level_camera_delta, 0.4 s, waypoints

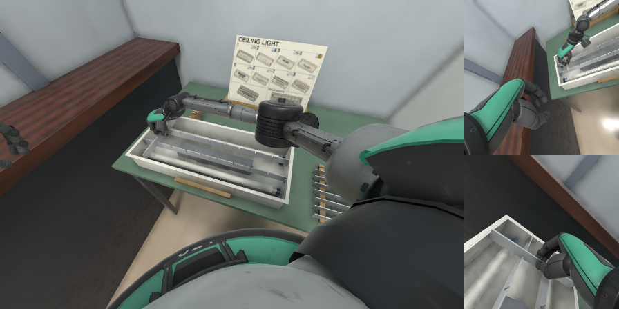R -299 487 464, -16 99 5, -94 -16 29, 0, tips 15 42 123, 24 53 125, 6 53 125, -10 43 56, -22 42 51. L -435 252 177, 0 100 0, 3 0 -100, 18, tips 15 -30 124, 24 -63 125, 6 -64 125, -10 -40 66, -21 -40 59. Base. Head -22 53. Camera 592, 1 81 59, 100 -1 0

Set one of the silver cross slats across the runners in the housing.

R500513500500499500500t504536478i495480490m499481488r500499500l500500500 L500500500500499500501t500501500i500500500r500500499l500500500 B500500501
